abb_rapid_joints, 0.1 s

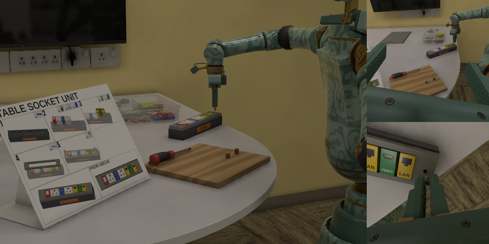R joints 97 78 -94 86 -120 97 -17, 477 -530 84, -1 -1 -100, -7 -100 1, 8. L joints 33 47 79 140 -77 117 -42, 221 306 445, 53 -85 -7, -82 -48 -30, 110. Torso joints 229. Base. Camera 607 1715 545, 0 -97 -23, -100 0 0
T_ROB_R: MoveAbsJ [97.0,77.7,-94.4,85.9,-120.3,96.5,-16.7], vmax, fine, tool0;
T_ROB_R: g_MoveTo 7.7;
T_ROB_L: MoveAbsJ [33.4,46.7,78.9,139.7,-76.7,116.8,-41.9], vmax, fine, tool0;
T_ROB_L: g_MoveTo 110.0;
Set_torso [228.8];
Set_base [0.0,0.0,0.0];

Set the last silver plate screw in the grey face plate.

T_ROB_R: MoveAbsJ [96.8,77.0,-94.3,85.1,-120.2,96.3,-16.7], vmax, fine, tool0;
T_ROB_R: g_MoveTo 0.0;
Set_base [0.2,0.0,0.0];
